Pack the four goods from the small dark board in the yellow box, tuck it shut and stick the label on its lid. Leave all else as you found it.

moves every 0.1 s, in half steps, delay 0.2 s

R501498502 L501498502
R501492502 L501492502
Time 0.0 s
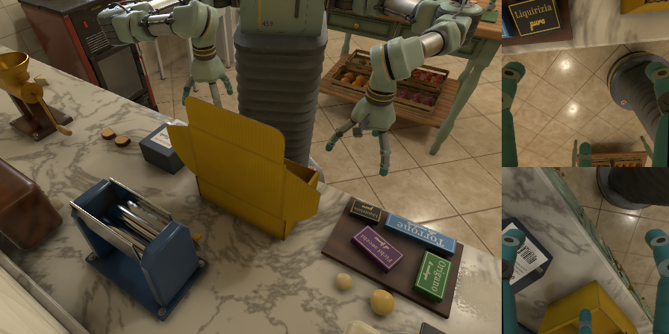C547 R464635441500600500599500485142t500418647i571541647m429541647e403588472 L564638391500600500401500515142t500582647i571459647m429459647e617580438

R501478502e501482498 L501478502e495484497
R501458502e501464498 L499458502e495464497
R501440502e501446498 L499440502e495446497
R501430504e501436498 L499430504e493436496
R499432504e501436498 L501432504e495438497
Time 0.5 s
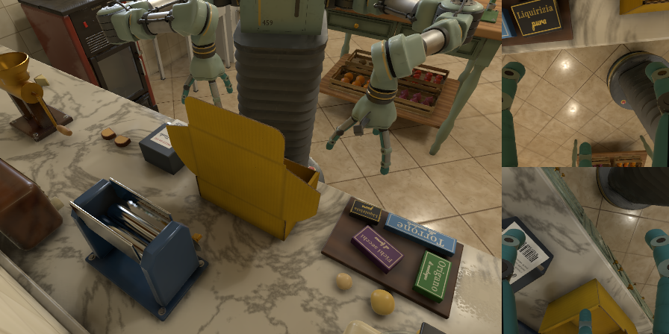C547 R464631441500600500599500485142t500418647i571541647m429541647e403583472 L564634391500600500401500515142t500582647i571459647m429459647e617575438

R499438504e502440499 L501438504e495442497
R499452502e502450499 L501452502e495450497
L501470502
R501488502
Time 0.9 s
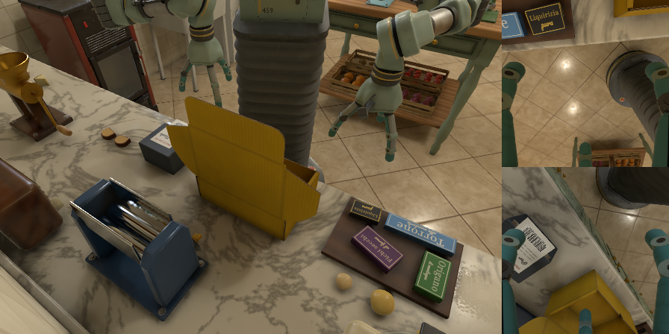C547 R464620441500600500599500485142t500418647i571541647m429541647e403573472 L564623391500600500401500515142t500582647i571459647m429459647e617565438

hold
hold
hold
hold
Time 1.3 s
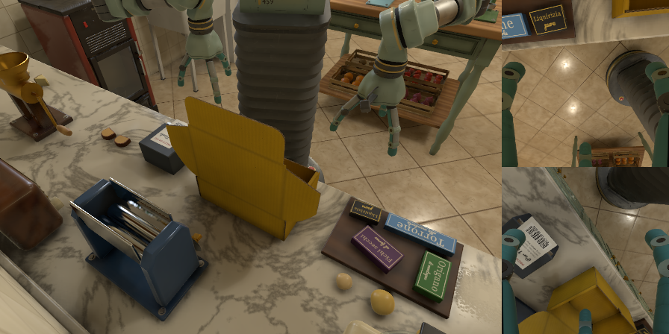C547 R464618441500600500599500485142t500418647i571541647m429541647e403571472 L564621391500600500401500515142t500582647i571459647m429459647e617563438

hold
L501496510t500492500i493504500m507504500
L502496520t500488500i489506500m511506500
L505496540t500489500i490506500m510506500
L509496560t500492500i491505500m509505500
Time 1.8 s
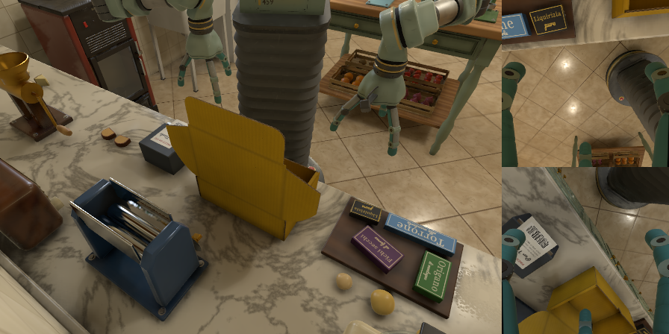C547 R464618441500600500599500485142t500418647i571541647m429541647e403571472 L564621392500600500401500515138t500577647i567462647m433462647e618563439

L511498582t500494500i496502500m504502500
L513498596t500495500i496502500m504502500
L513496596t500503500i496502500m504502500
L513496586t500493501i483510500m517510500
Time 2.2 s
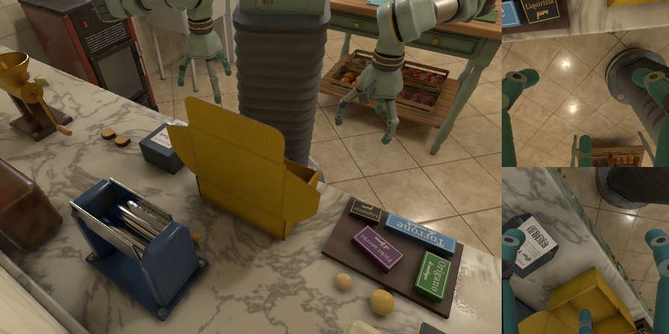C547 R464618441500600500599500485142t500418647i571541647m429541647e403571472 L566621401500600500401500515116t500566647i557467647m443467647e625563443

L511496566t500498500i499501500m501501500
L507498546t500490500i491505500m509505500
Lt500501499i507496499m493496499
hold
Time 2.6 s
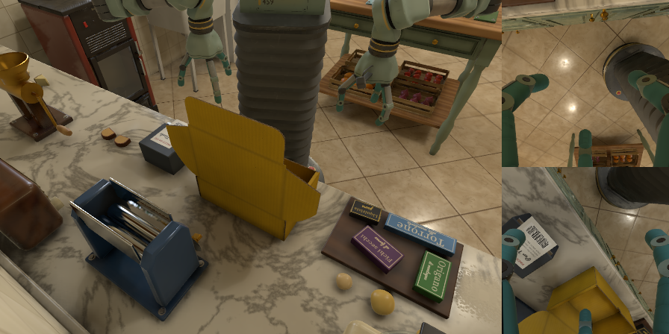C547 R465618441500600500599500485142t500418647i571541647m429541647e403571472 L568621414500600500401500515100t500562647i549472647m451472647e631564447

hold
hold
hold
hold
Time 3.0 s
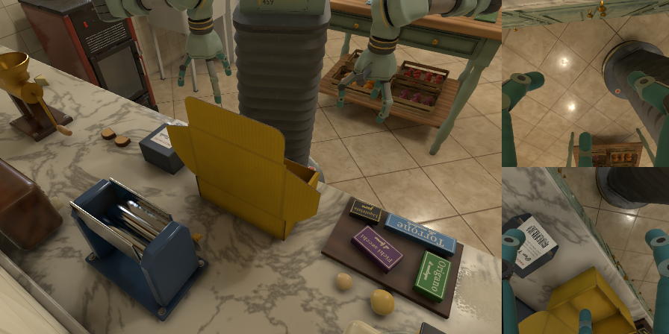C547 R465618441500600500599500485142t500418647i571541647m429541647e403571472 L568621416500600500401500515107t500562647i553469646m447469646e631564447

hold
L499496504
L499494504
hold
L499494504
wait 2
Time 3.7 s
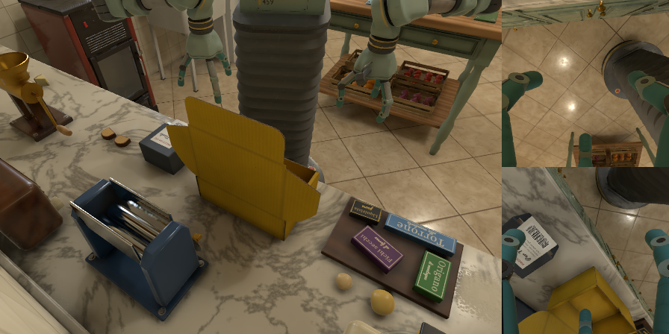C547 R465618441500600500599500485142t500418647i571541647m429541647e403571472 L568621416500600500401500515109t500563647i554469646m446469646e631564447

hold
B501502497
B505510490
B512521479
B518531467
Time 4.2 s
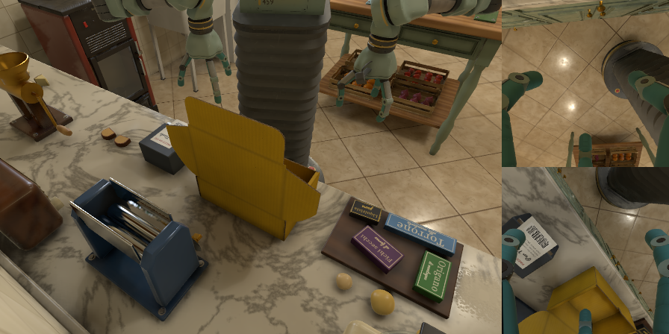C547 R464618441500600500599500485142t500418647i571541647m429541647e403571472 L567620416500600500401500515109t500563647i554469646m446469646e631564445

B523540458
B528548451
B532553445
B534555441
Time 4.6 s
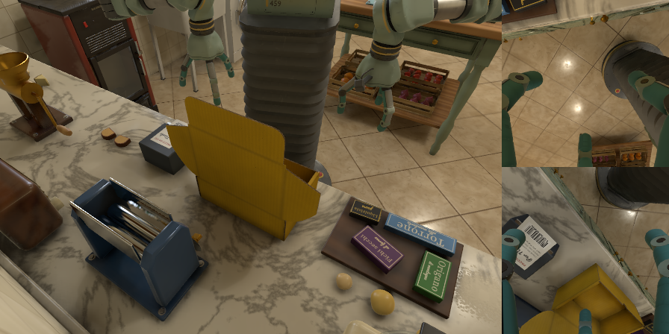C547 R467618438500600500597500475142t500418647i571541647m429541647e411571474 L567621402500600500403500525109t500563647i554469646m446469646e634564421

B534556440
B533554441
B531551444
B528546450
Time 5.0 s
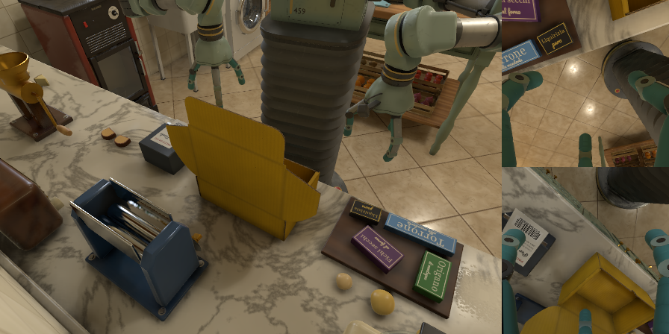C547 R472618430500600500591500458142t500418647i571541647m429541647e422571477 L564621377500600500409500542109t500563647i554469646m446469646e632564385

B523539459
B517530468
B511521479
B505510490
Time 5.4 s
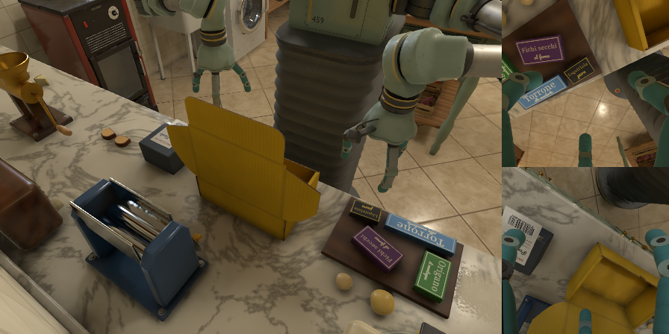C547 R474618423500600501584500446142t500418647i571541647m429541647e430571478 L558621358500600501416500554109t500563647i554469646m446469646e627564359

hold
hold
hold
hold
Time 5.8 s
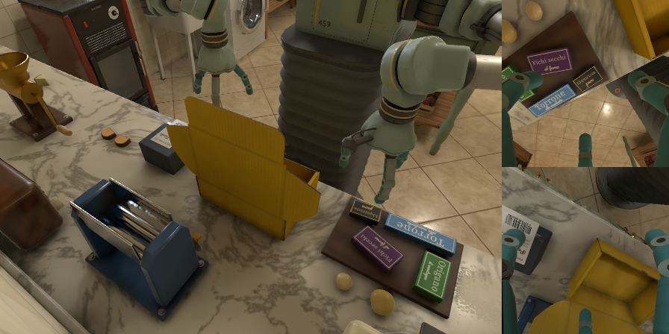C547 R474618423500600500583500444142t500418647i571541647m429541647e432571478 L556620356500600500417500556109t500563647i554469646m446469646e626564356

hold
hold
hold
hold
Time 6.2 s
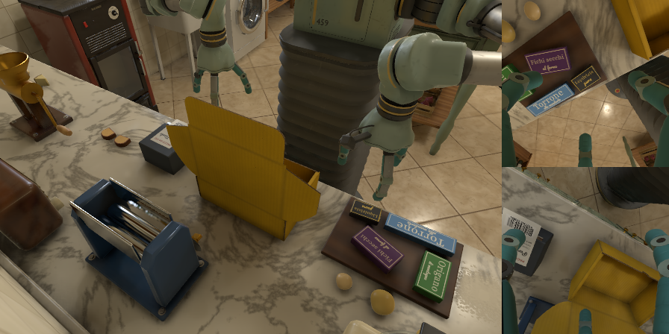C547 R474618423500600500583500444142t500418647i571541647m429541647e432571478 L556621356500600500417500556109t500563647i554469646m446469646e626564356

L500496506
hold
hold
hold
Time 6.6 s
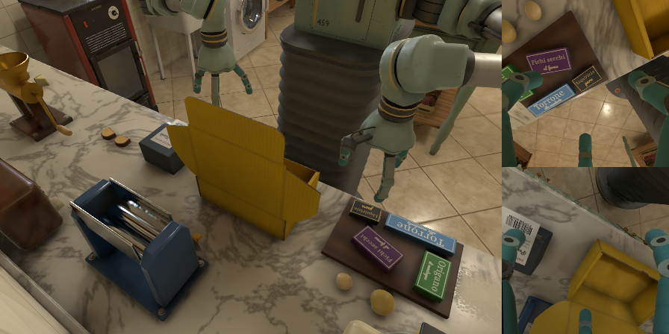C547 R474618423500600500583500444142t500418647i571541647m429541647e432571478 L556621356500600500417500556109t500563647i554469646m446469646e627564356

hold
E512503
E532509
E548513
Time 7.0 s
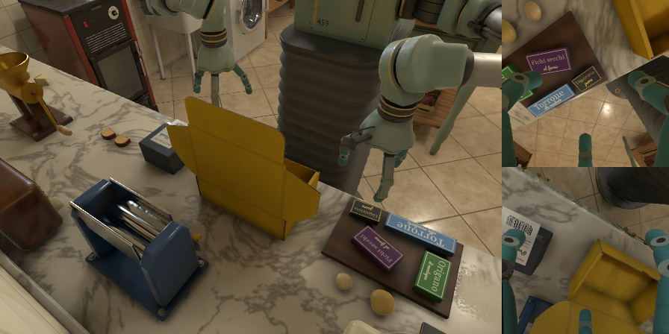C547 R474618423500600500583500444142t500418647i571541647m429541647e432571478 L556621356500600500417500556109t500563647i554469646m446469646e626564356

E547513
hold
hold
hold
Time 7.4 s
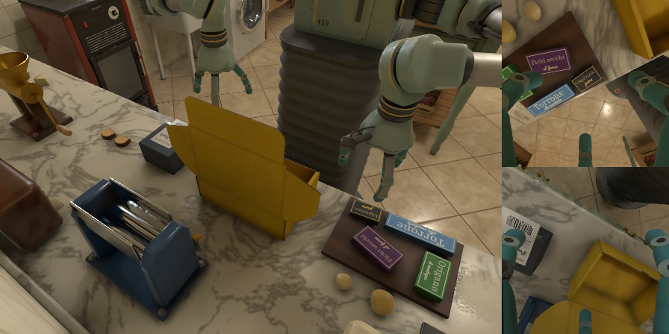C547 R474618423500600500583500444142t500418647i571541647m429541647e432571478 L556621356500600500417500556109t500563647i554469646m446469646e626564356

hold
hold
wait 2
R496494500500502496500t500507500i494496500m506496500 L503502498500492500500t500491500i495503500m505503500
R489492497498506489500t500512500i490494500m510494500 L505510493500484500500
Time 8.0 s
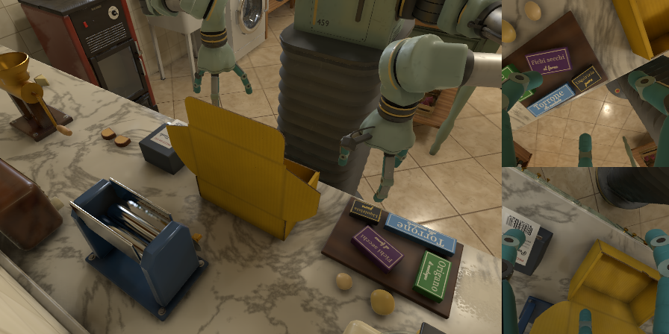C547 R474618423500600500583500444142t500418647i571541647m429541647e432571478 L556621356500600500417500556109t500563647i554469646m446469646e626564356

R475486494497514479500t500511500i490495500m510495500 L511524482500466500500t500494500i495503500m505503500
R463480489495520468500t500509499i491495499m509495499 L516538472500448500500t500499500i496502500m504502500
R450474485494526455500t500506500i491495500m509495500 L522554462500430500500t500501500
R441468481494530446500t500505500i491494500m509494500 L526564453500418500500t500500499
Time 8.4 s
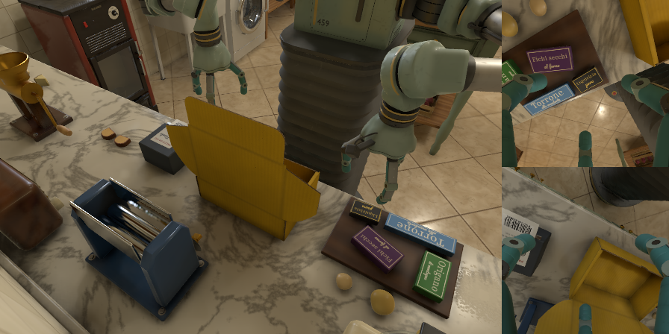C547 R471616422510600499579492439120t500432647i559534647m441534647e431573482 L557624353500600500410500543095t500555647i548472646m452472646e628566356

R435466480494534441500t500505500i490494500m510494500 L528570449500410500500t500501500i496502500m504502500
R434466478492536440500t500507500i490494500m510494500 L527572447497406499500t500496500i492505500m508505500
R434466478491536441500t500508500i490494500m510494500 L527572447497406499500t500499500i500500501m500500501
R435466480490536439500t500508500i490494500m510494500 L527570447497410499500i503499500m497499500
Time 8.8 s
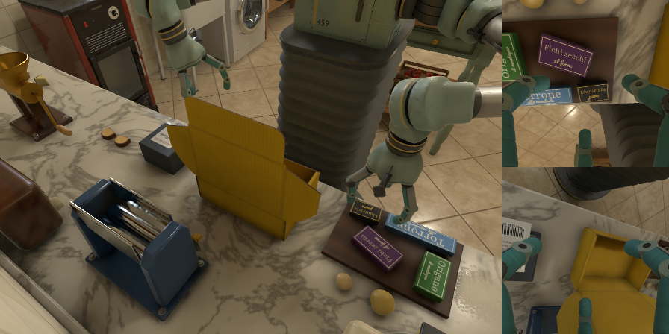C547 R462611418539592491560468427097t500439647i547527647m453527647e429578490 L561635345500600501400500496088t500555647i544474646m456474646e631574357

R435466480490536439500t500508500i491495500m509495500 L525560455500420500500t500501500i504498500m496498500
R435468480491536438500t500508500i496498500m504498500 L521550465500434500500
R435468480492536440500t500509500i497498500m503498500 L514532476498456501500
R437470479492536440500t500502500 L508518486498474501500
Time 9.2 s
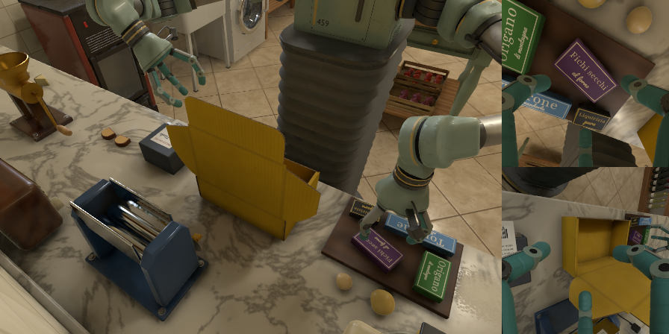C547 R452605414565573477530448420075t500449647i537521647m463521647e429583494 L565646337500600501412501452091t500554646i546473647m454473647e632581358

R437468479492536440500t500506499i489494498m511494498
R440470480492534440500t500503500i499500500m501500500 L503502501500494500500
R445472481493532444500t500505500
R453474483494528450500
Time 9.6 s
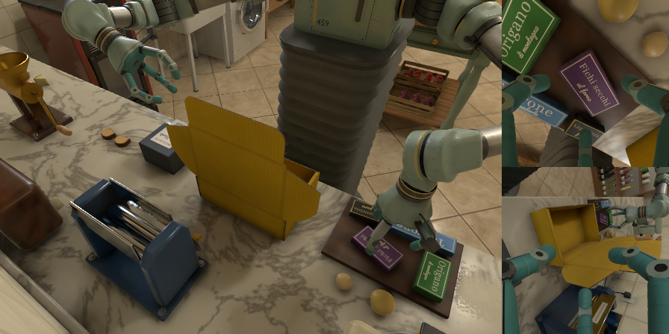C547 R443601410578550462498441419062t500455646i532518646m468518646e430586494 L566648335500600500418500442091t500554646i546473647m454473647e632583359

R465480488495522464500t500502500
R477484493497516474500
hold
hold
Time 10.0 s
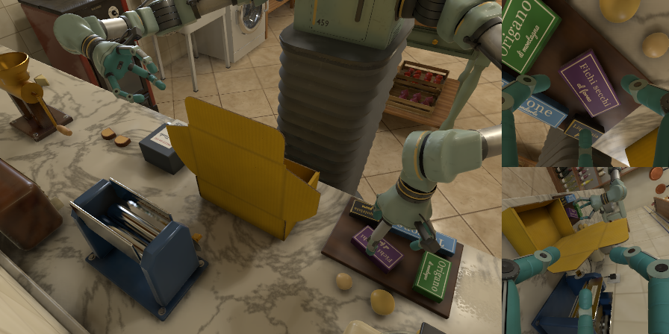C547 R435596407581527449471442423065t500459647i535520647m465520647e431590492 L566649335500600500419500442091t500554646i546473647m454473647e632583359

hold
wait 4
R506494503
hold
hold
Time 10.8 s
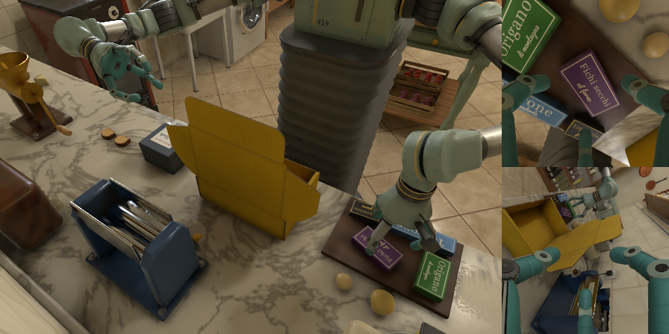C547 R434596406581524446467443425065t500459647i535520647m465520647e431592492 L566649335500600500419500442091t500554646i546473647m454473647e632583359

hold
L504504502
L505514504
L504530507
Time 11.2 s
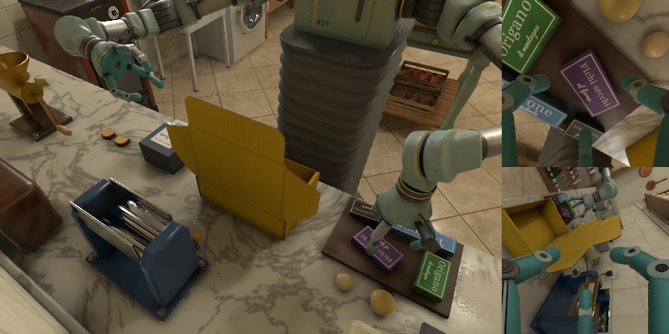C547 R435595407581524446467443425065t500459647i535520647m465520647e431592492 L566649335500600500419500442091t500554646i546473647m454473647e632583359

L504542507
L504548507
L503548505t500495500i496502500m504502500
L502538503t500488500i490505500m510505500
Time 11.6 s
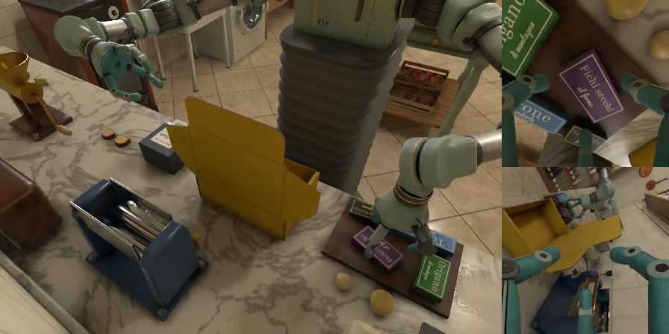C547 R435595407581524446467443425065t500459647i535520647m465520647e431592492 L566655336500600500419500442091t500554646i546473647m454473647e633586359

L501526502t500496500i495503500m505503500
L501514502t500498500
Lt500499500i499501500m501501500
Lt500494499i494504499m506504499
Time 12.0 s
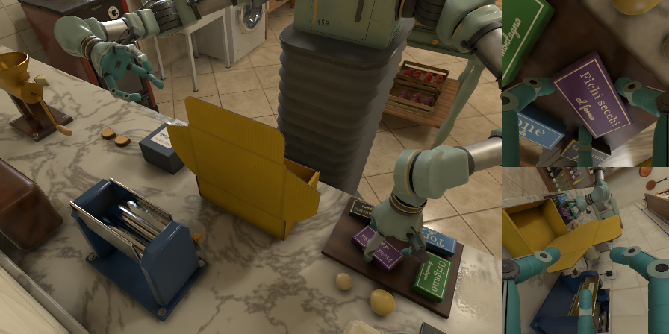C547 R435595407581524446467443425065t500459647i535520647m465520647e431592492 L566660336500600500419500442078t500548647i540476647m460477647e632589360

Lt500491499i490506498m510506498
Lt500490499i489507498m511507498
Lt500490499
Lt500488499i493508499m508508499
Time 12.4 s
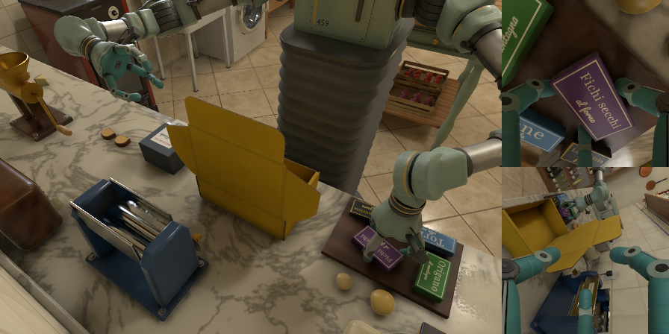C547 R435595407581524446467443425065t500459647i535520647m465520647e431592492 L566661336500600500419500442070t500546646i535478646m465478646e632589360

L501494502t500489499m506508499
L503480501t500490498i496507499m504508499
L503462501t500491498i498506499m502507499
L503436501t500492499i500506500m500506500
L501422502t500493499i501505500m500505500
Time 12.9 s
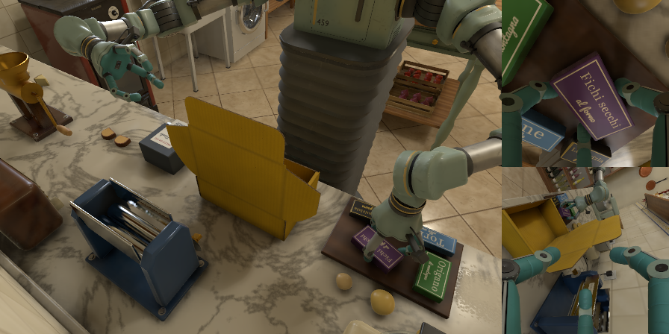C547 R435595407581524446467443425065t500459647i535520647m465520647e431592492 L566660336500600500419500442068t500545647i534478646m466478646e632589360

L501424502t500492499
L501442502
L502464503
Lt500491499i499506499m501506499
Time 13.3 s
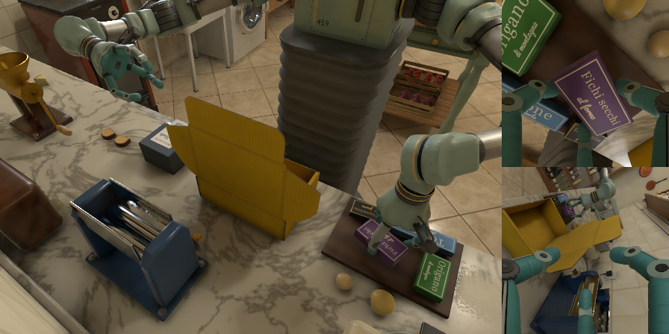C547 R435595407581524446467443425065t500459647i535520647m465520647e431592492 L566649336500600500419500442069t500546647i535479646m466479647e633582359

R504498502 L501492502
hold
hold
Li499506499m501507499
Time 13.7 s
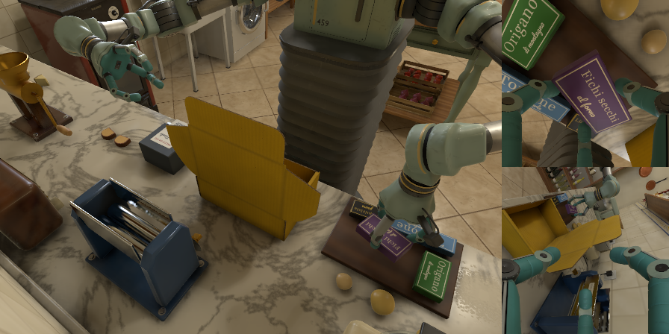C547 R435595407581524446467443425065t500459647i535520647m465520647e431592492 L566646336500600500419500442069t500546647i535479646m466479646e633581359

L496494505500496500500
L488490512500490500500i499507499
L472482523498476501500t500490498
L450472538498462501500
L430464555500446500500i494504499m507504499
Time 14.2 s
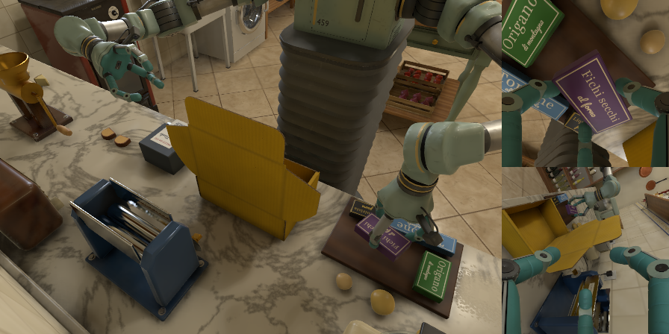C547 R435595407581524446467443425065t500459647i535520647m465520647e431592493 L565645337500600500422500438069t500547647i535480646m465480646e632582358

L412456568500432500500t500489499i493504499
L398456576500422500500m506505499
L391462580500418500500i495505499m504506499
L387472580500416500500t500492499i498505499m502506499
